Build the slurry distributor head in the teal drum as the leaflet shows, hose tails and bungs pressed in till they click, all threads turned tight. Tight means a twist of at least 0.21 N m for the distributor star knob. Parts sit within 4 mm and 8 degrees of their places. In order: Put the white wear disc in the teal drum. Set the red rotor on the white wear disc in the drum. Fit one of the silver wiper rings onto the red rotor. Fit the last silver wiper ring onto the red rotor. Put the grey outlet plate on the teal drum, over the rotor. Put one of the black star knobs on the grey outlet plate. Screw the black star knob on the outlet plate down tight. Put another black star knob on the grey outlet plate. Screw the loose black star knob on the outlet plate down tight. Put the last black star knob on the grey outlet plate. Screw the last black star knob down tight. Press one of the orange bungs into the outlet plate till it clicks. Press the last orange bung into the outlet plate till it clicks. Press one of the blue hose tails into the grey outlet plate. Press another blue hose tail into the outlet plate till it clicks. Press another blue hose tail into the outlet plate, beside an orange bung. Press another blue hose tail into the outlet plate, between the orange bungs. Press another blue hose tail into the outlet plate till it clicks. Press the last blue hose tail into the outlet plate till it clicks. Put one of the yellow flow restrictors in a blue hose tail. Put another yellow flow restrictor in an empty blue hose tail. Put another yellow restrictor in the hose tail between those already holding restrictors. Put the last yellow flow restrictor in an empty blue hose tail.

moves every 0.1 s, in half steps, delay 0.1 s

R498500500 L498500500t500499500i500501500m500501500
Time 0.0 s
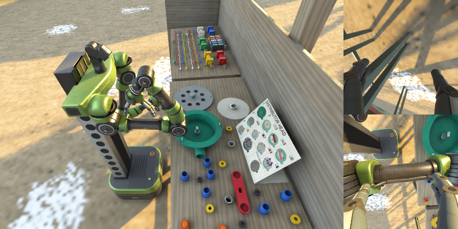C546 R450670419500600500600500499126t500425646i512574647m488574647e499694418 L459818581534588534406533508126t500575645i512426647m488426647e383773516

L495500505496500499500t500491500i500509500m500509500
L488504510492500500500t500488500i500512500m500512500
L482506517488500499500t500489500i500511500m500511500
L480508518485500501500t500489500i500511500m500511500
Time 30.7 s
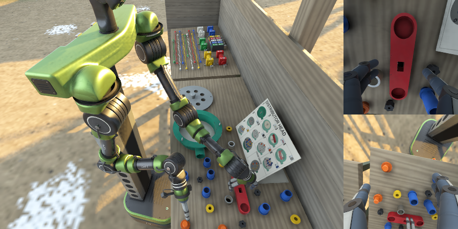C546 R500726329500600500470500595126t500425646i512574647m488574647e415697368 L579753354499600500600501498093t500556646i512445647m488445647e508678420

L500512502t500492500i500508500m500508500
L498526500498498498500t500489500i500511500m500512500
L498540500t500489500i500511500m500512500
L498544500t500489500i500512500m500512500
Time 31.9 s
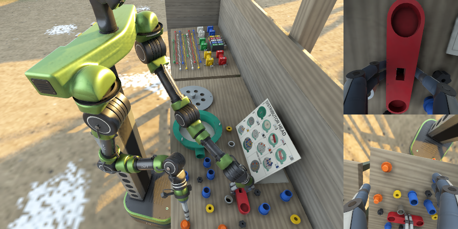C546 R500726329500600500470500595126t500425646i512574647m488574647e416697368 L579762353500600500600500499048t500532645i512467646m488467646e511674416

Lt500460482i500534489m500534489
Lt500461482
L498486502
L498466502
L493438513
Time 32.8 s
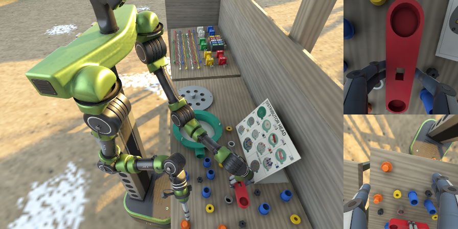C546 R500726329500600500470500595126t500425646i512574647m488574647e415697368 L576749359501600500600499499047t500531644i512467646m488467646e505682424

L437434632
L434442635
L432446637
L433450637
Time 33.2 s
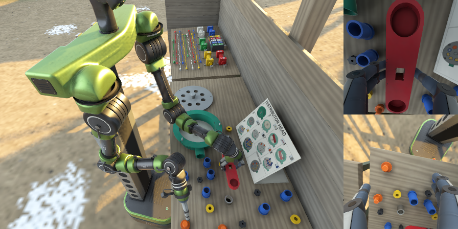C546 R500726329500600500470500595126t500425646i512574647m488574647e416697368 L565738382500600499600500500047t500531644i512467646m488467646e490696446

L432454637
L431460639500498500500
L431468641
L430476642
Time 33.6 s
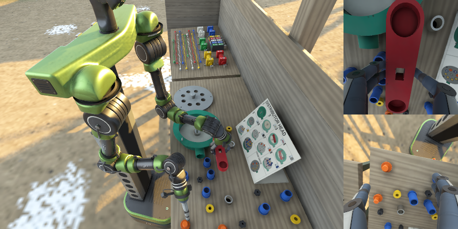C546 R500726329500600500470500595126t500425646i512574647m488574647e416697368 L555732401500600499600500500047t500531644i512467646m488467646e480700458

L430484642
L431490641
L429494640t500462483i500535488m500535488
L429496640502498500500
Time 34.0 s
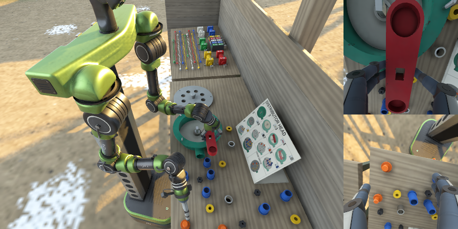C546 R500726329500600500470500595126t500425646i512574647m488574647e416697368 L543731427500600499600500500047t500531644i512467646m488467646e458700476

L429498640
L433506631
L440520616
L452532588
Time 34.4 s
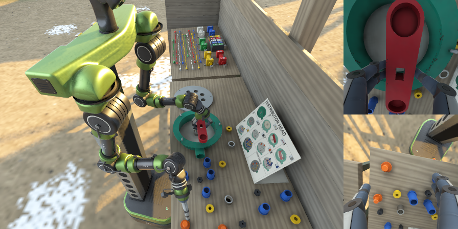C546 R500726329500600500470500595126t500425646i512574647m488574647e416697368 L534732447500600499600500501047t500531644i512467646m488467646e442696481

L470542553
L486538526
L496526509
hold
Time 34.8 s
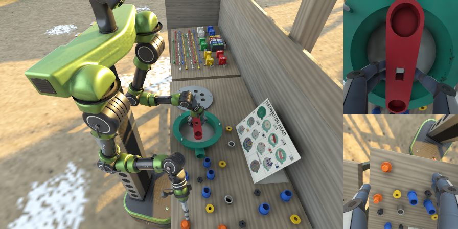C546 R500726329500600500470500595126t500425646i512574647m488574647e416697368 L529739456500600500600500501047t500531644i512467646m488467646e429691480

hold
L498496500
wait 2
L500498498498498502500
L502504498
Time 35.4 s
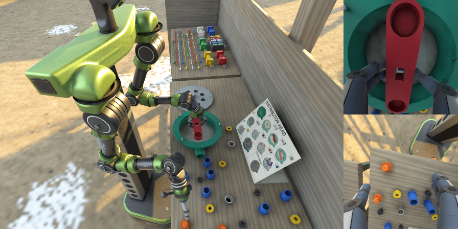C546 R500726329500600500470500595126t500425646i512574647m488574647e416697368 L529739456500600500600500501047t500531644i512467646m488467646e429691480

L504508499497498503500
L504510499
L502510500
L500510500
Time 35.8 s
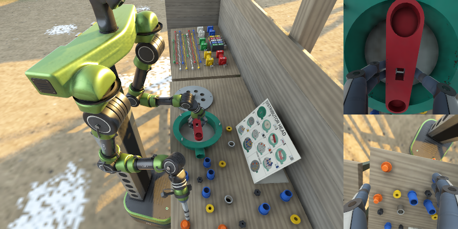C546 R500726329500600500470500595126t500425646i512574647m488574647e416697368 L530742455498600499600502502047t500531644i512467646m488467646e430692479

L500510500
L498510500
L498510500
L498510500
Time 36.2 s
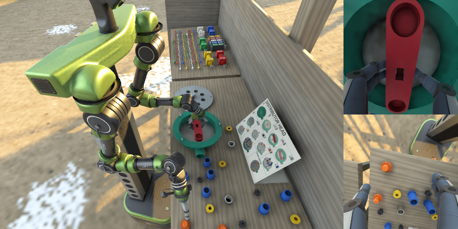C546 R500726329500600500470500595126t500425646i512574647m488574647e416697368 L530744455498600499600502502047t500531644i512467646m488467646e430692479

L498510500
L498510500
L498510500
L498510500
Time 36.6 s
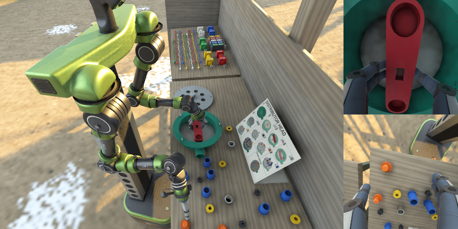C546 R500726329500600500470500595126t500425646i512574647m488574647e416697368 L530746455498600499600502502047t500531644i512467646m488467646e430691479

L498510500
L500510500
L498510500
L498512500
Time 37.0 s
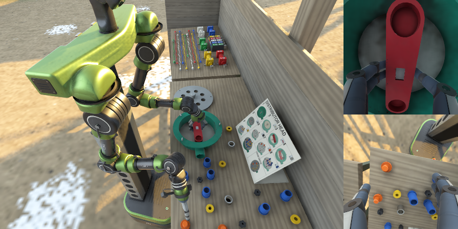C546 R500726329500600500470500595126t500425646i512574647m488574647e416697368 L530749455498600499600502502047t500531644i512467646m488467646e430691479

L498512500
L500512500
L500510500
L498506500
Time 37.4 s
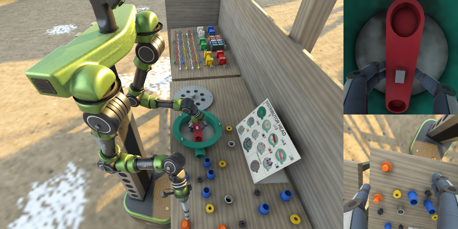C546 R500726329500600500470500595126t500425646i512574647m488574647e416697368 L530752455498600499600502502047t500531644i512467646m488467646e430692479

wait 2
L498502500t500467488i500530490m500530490
L498508500t500485496i500513497m500513497
L498506500t500501500i500499500m500499500
Lt500502500i500498500m500498500
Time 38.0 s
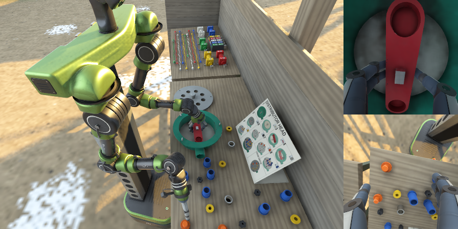C546 R500726329500600500470500595126t500425646i512574647m488574647e416697368 L530752455498600499600502502049t500533644i512466646m488467646e430692479

L498504500t500503500i500497500m500497500
L500498502t500503500i500496500m500496500
L500474502t500511500i500490500m500490500
L504450499500496500500t500516501i500487500m500487500
